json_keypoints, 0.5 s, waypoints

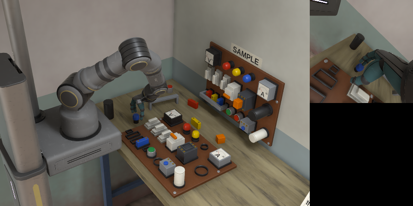R 348 85 77, -12 -1 -99, 1 100 -1, 50, tips 13 8 105, 17 71 105, 3 71 105. Base. Camera -361 -1138 1081, 45 70 -56, 84 -54 0
{"arm": {"points": [362.6, 86.1, 195.6, 347.4, 49.7, 76.9, 347.8, 119.8, 76.1], "thumb": [12.8, 8.0, 104.7], "index": [17.5, 70.6, 105.2], "middle": [3.3, 70.7, 105.2]}, "base": [0.0, 0.0, 0.000]}

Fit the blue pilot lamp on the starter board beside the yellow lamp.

{"arm": {"points": [363.1, 126.4, 180.9, 362.5, 90.6, 61.1, 363.2, 160.8, 60.7], "thumb": [12.9, 8.0, 104.7], "index": [17.7, 71.1, 105.3], "middle": [3.1, 71.1, 104.7]}, "base": [-0.2, 0.1, 0.000]}
